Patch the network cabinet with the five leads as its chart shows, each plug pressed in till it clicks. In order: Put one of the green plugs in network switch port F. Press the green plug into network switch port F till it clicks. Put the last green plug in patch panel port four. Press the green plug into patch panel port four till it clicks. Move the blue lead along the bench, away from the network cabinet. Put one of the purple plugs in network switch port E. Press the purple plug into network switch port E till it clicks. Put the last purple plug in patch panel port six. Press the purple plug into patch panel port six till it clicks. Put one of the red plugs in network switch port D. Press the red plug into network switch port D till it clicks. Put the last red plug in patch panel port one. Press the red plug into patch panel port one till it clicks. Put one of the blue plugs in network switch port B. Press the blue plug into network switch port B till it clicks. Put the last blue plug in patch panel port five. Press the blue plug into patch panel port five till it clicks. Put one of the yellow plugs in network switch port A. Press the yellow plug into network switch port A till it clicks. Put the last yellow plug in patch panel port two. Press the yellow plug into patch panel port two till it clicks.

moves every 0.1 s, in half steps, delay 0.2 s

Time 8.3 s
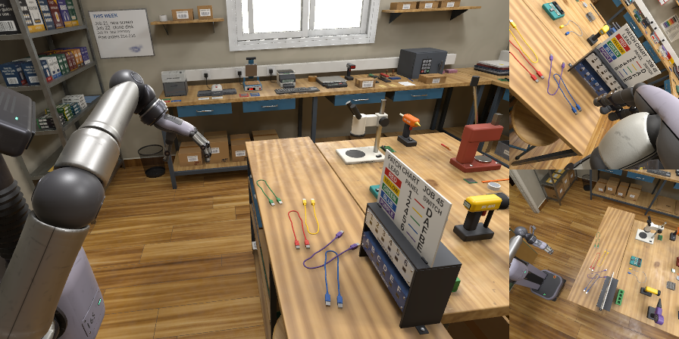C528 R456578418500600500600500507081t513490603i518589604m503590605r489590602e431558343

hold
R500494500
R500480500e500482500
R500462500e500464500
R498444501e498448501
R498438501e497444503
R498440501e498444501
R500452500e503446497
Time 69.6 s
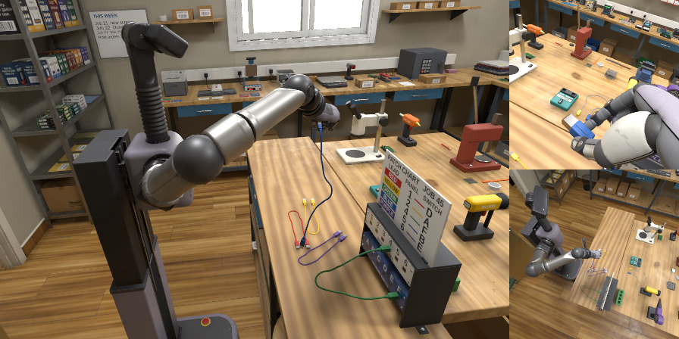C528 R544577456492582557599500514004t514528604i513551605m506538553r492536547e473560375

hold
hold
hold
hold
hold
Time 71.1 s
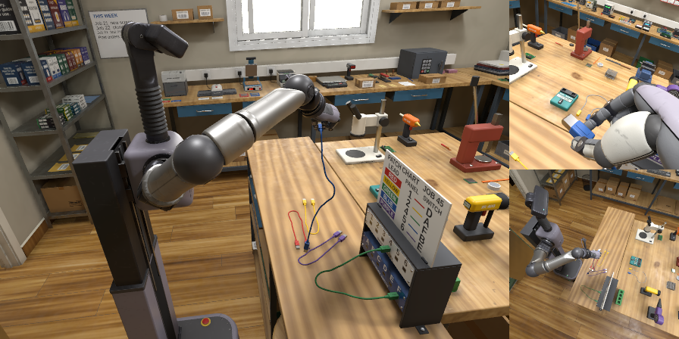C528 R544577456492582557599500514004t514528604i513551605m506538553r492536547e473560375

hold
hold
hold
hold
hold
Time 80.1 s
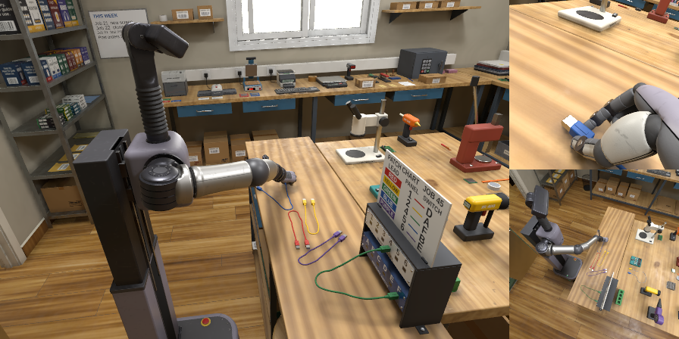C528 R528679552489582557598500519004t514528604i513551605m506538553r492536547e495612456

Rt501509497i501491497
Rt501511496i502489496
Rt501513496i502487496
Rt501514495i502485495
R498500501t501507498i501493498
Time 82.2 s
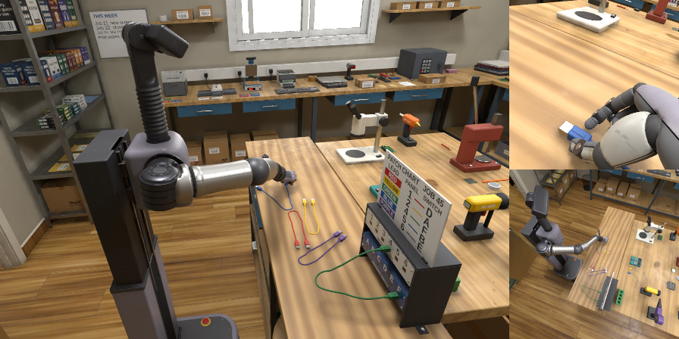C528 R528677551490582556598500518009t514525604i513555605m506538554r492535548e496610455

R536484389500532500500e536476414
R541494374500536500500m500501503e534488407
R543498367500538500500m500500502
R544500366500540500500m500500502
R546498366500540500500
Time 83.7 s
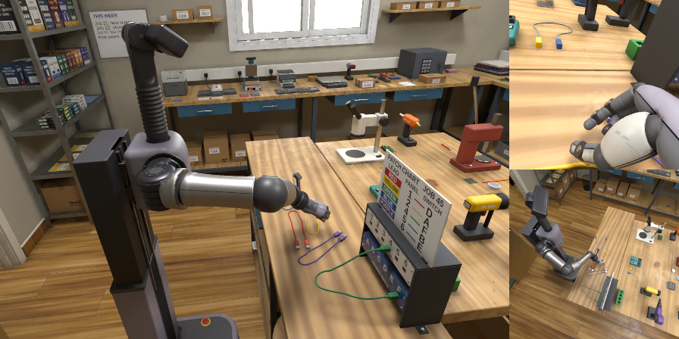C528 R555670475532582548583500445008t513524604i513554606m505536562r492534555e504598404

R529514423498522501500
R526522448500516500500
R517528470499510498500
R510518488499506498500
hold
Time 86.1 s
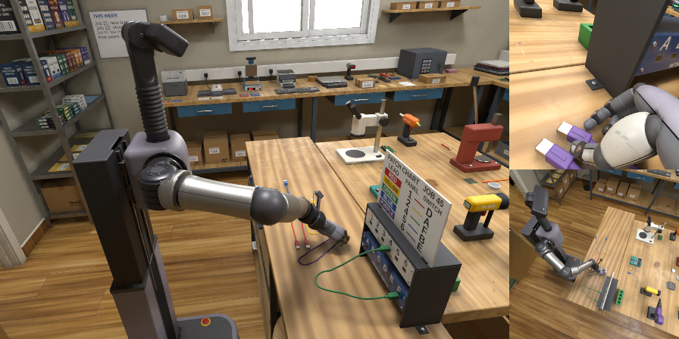C528 R568679456542582539568500427008t513524604i513554606m505536562r492534555e503604400

Ri500500499
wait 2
Rt499498501
Rt499503500i500497500
hold
Rt499504500i500497500
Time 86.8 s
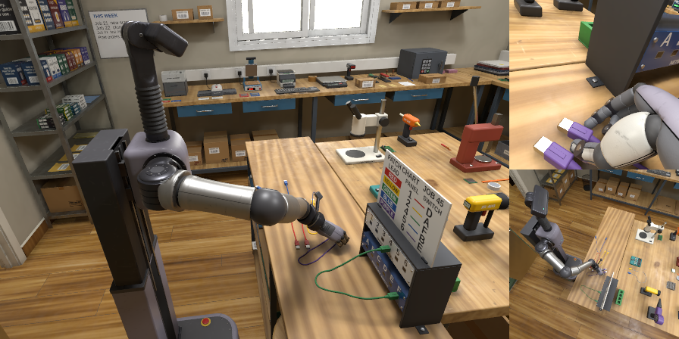C528 R567680456542582539568500427007t513525604i513554605m505536563r492534555e503604400

Rt499504500i500496500
Rt499500500i500501500
Rt500506498i501493498m500500499r500500499
Rt500514495i502487495m500500497r500500498
Rt501519493i503482493r500500497
Rt501518493m500500497
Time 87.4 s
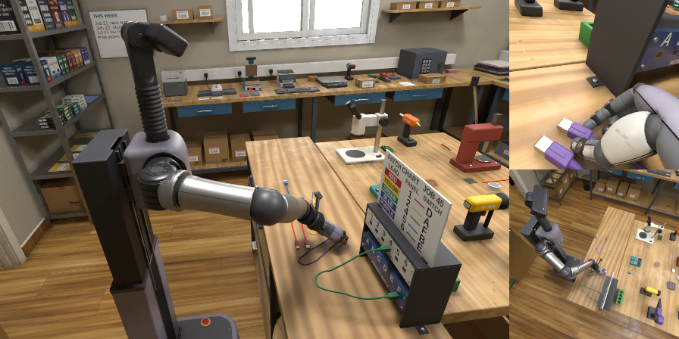C528 R567679456542582540568500427004t514527605i513552605m505536563r492534555e503604400

Rt501519493i503483493m500500497r500500498
Rr500500498
Rm500500497r500500498
Rr500500498
hold
R500498500m500500498r500500498
R496484495500502500500
R491464486
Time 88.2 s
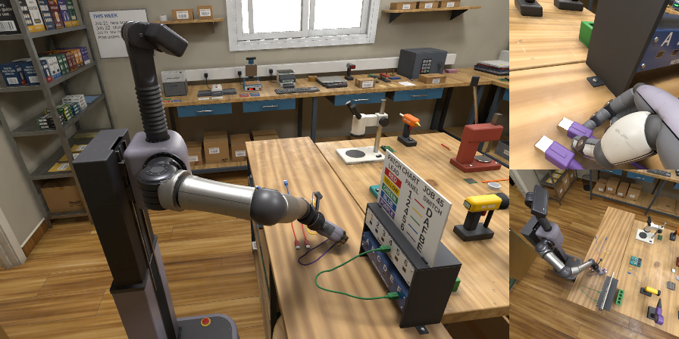C528 R567680456542582539568500427002t514529604i513550605m505537556r492534550e503604400

R479448467500506500500t500512496i502488496m500501498r500501499
R467444446498508501500t500507498i501493498
R456454422498512501500e468472424
R455464406498516501500r500501499
R464474396499520503500t500510497i501490497
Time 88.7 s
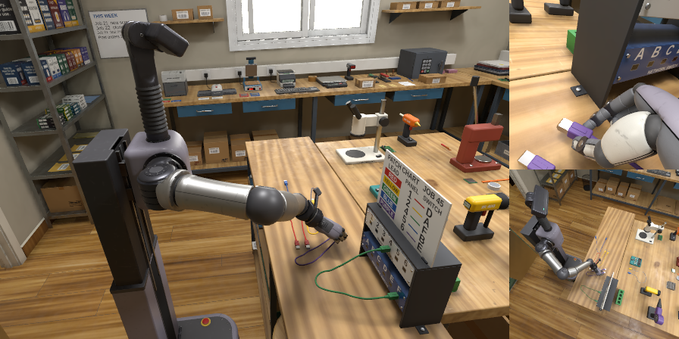C528 R564672450543582538566500425003t513529604i513551605m505538553r492534548e502600395

R479474392499524503500t501512496i502489496r500501499
R501478393499534503500t501514495i502487495
R521476396499542503500t500508498i501493498m500500499
R537472399499550503500r500501500
R542470401499552503500
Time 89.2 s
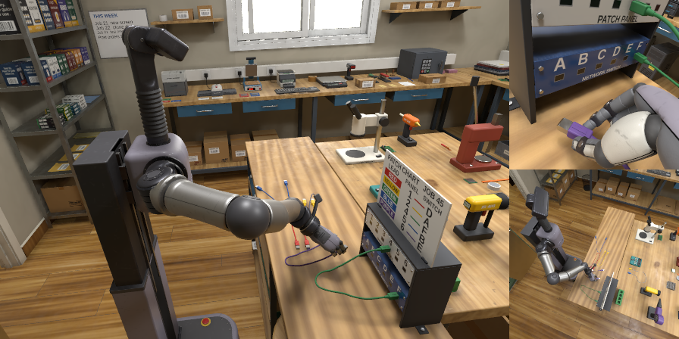C528 R559666427548583529552500414003t513529604i513550605m505538553r492536547e493595379

R539472398498548501500
R532480396498540501500e490500485
R525490401498530501500e485508478
R520500410498522501500
R515508426498514501500t501509497i502491497
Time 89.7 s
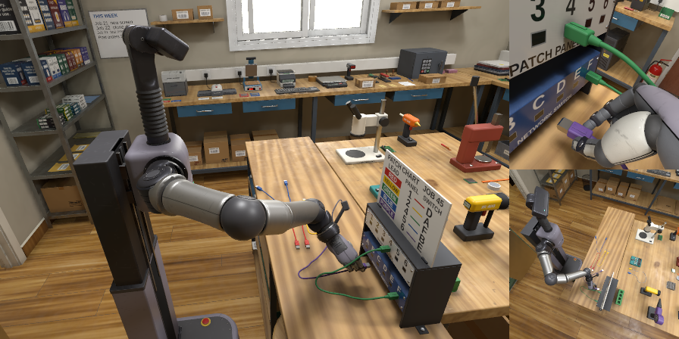C528 R567661405554583511520500402003t513529604i513551605m505538552r492537547e491594376

R513508444500508500500
R509506467500504500500
hold
hold
R498498501
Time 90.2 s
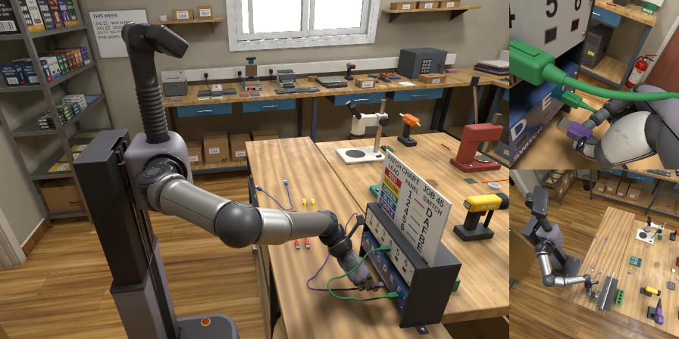C528 R570663391554584506512500401003t513529604i514551605m505538552r492537547e488595373

hold
hold
hold
hold
R505498502
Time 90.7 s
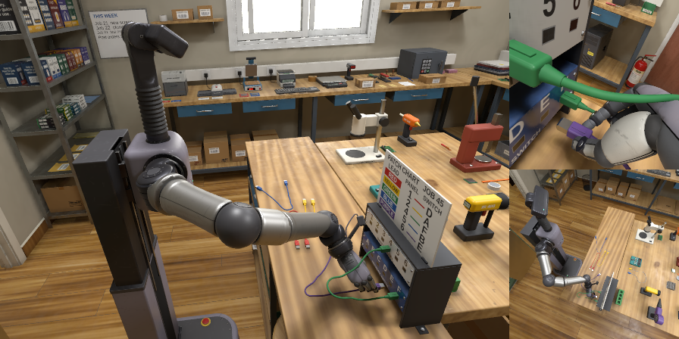C528 R571663391554584506512500401003t513529604i514551605m505538552r492537547e488595373

R510498505
R515496507498500501500
R517496506
R515496505
R512498504
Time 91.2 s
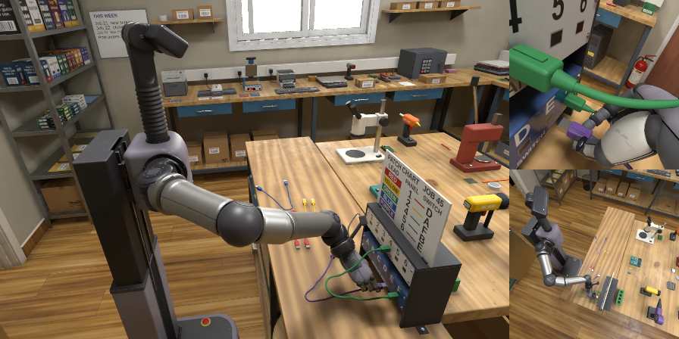C528 R572663391554584506511499401003t513529604i514551605m505538552r492537547e489595374

R510498505
R510498505
R510498505
R513498506
R514498508
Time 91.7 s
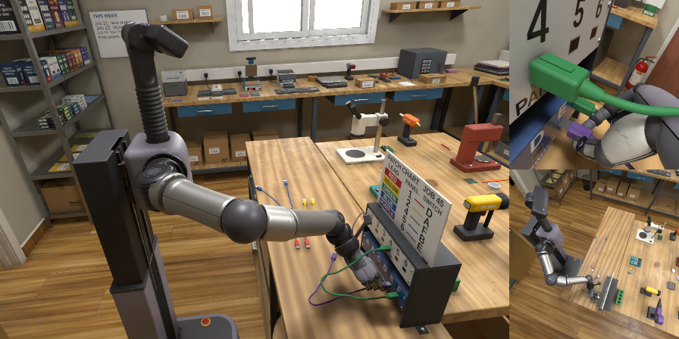C528 R575663392554584505512499401003t513529604i514551605m505538552r492537547e491596376

R514498508t501511497i501489497
R511498507t502513496i502487496
Rt502514495i502485494
Rt503515494i503482493
R506500504500500500500t504517494i503480492
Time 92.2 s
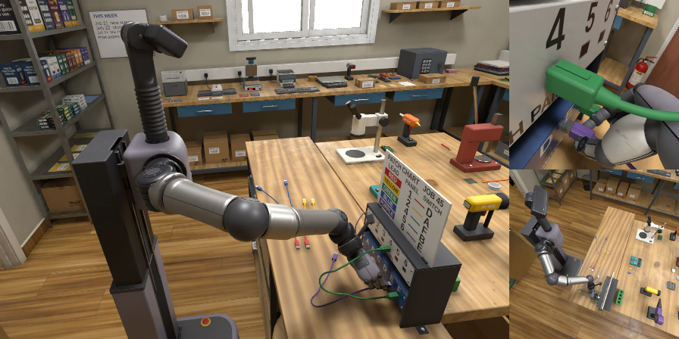C528 R577663392554584505511499401002t512530604i514551606m505538552r492537547e493596378

Rt504518493i504480492
R504498505
hold
Rt502509497i502490497
R499498503t499500500i500499500
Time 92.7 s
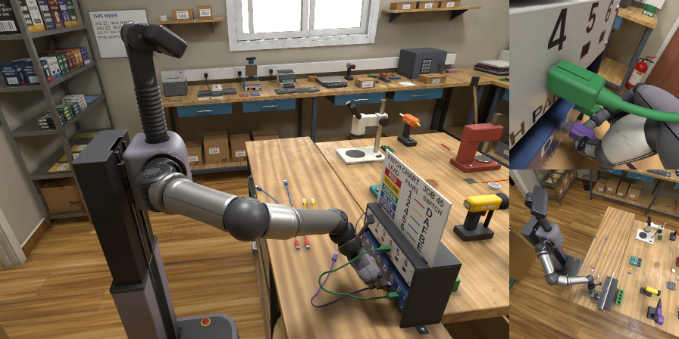C528 R577663392554584505511499401002t512530604i513551605m506538552r492537547e493596378

R498498501t500498500i500501500
Rt500497500i500502500
R494500500t501496500i500503500
R489500498499500498500t501495500i500504500m500500502r500499502
R484500497500500496500m500500504r500499504
R482500496m500500505r500499504
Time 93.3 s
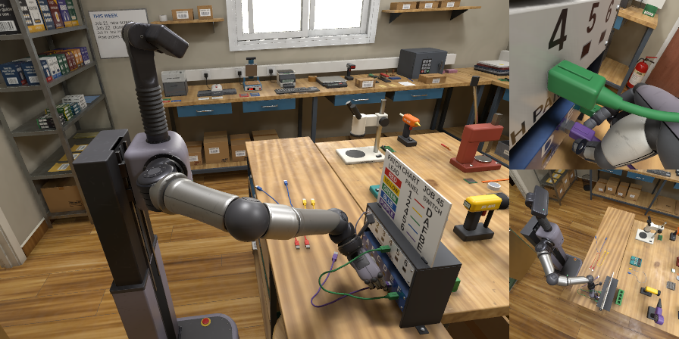C528 R577663392554584505511499401006t512527604i513554606m505538552r492537547e492596378

R482500496502500495500m500500505r500499505
R482502496t500499500m500501504r500499504
R484502497503500497500m500498504r500499504
Rm500499503
R494498500m500499503
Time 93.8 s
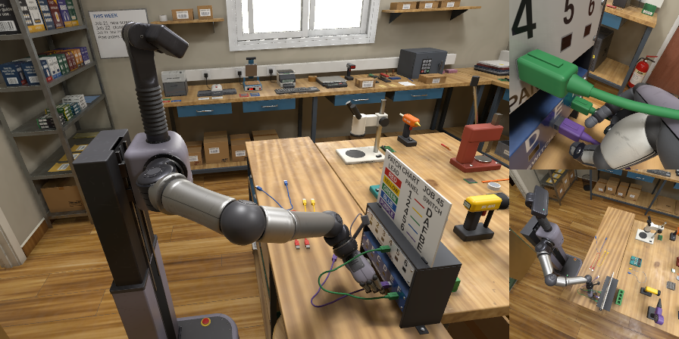C528 R574663391556582506511499401012t512523604i513557606m506538558r492535553e490596375

hold
hold
Rt500503500i500494499
Rt500504501i500494500
Rt500504500i500494500
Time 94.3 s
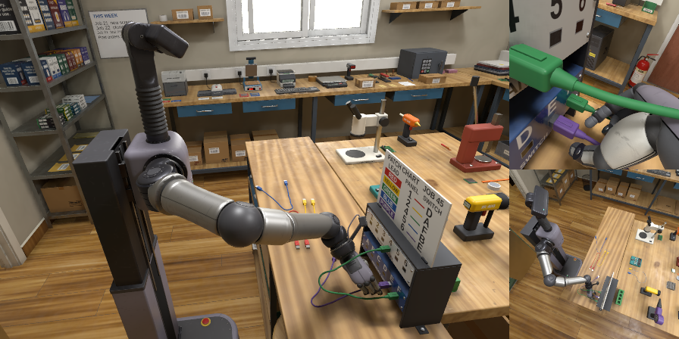C528 R573664391557582507511500401012t512522604i513557606m506536562r492534555e489596374

Rt500504500i500495500
Rt500505500i501494500
Ri501494500
Rt500505500i501494500
Ri500495499
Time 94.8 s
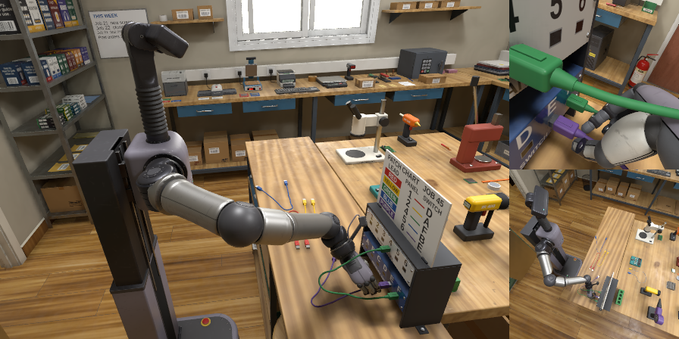C528 R573664391557582507511500401001t512528605i513548606m506536562r492534555e489596374

Rt501506498i501493497m500500499
Rt501514496i502486495m500500497r500500497
Rt502518494i503482493
R501498504t502517494m500500497
R506498504t502518493i504482492m500500497r500500498
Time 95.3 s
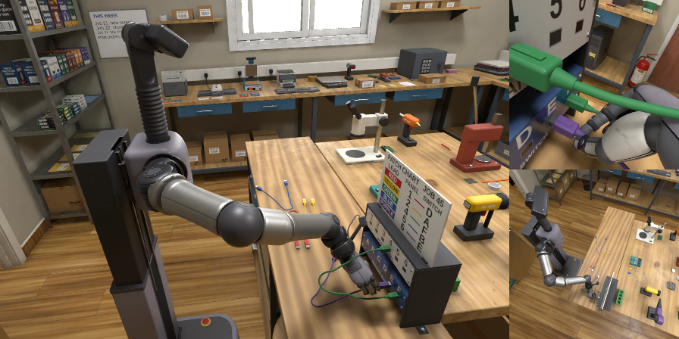C528 R573664391557582506511500401000t512531605i514545606m506536560r492534554e489596374

R511498507i503481492r500500498
R514498508t502519492i503480491m500500497r500500498
R516498509r500500498
R517498511m500500497r500500498
R519498512r500500498
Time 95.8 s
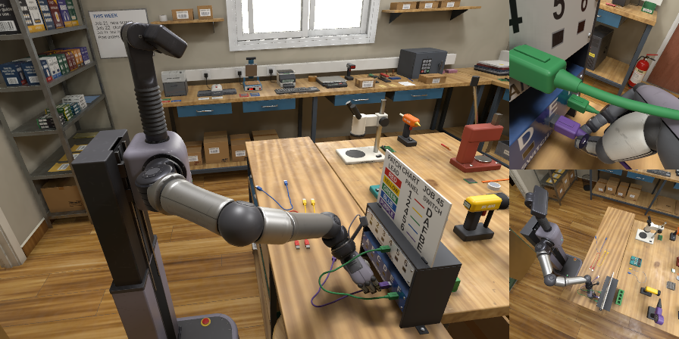C528 R573664391557582506511500401000t511532604i514545606m506537556r492534551e490596375

R520498514
R520498514m500501499r500501498
R520498514
R522498513
R525500514
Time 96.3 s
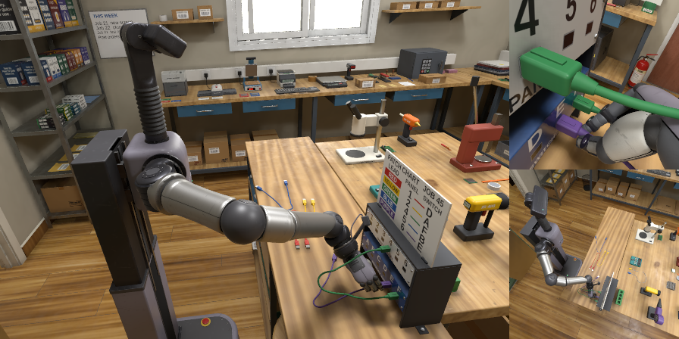C528 R575664392557582506510500401000t510533604i514545606m506537554r492535548e491596376

R525500514
hold
hold
R511498507t505516494m500500499r499501500
R499498503t504510496i502487494m500500501r500500502
R498498501t503498500i500500499m500500505r500499504
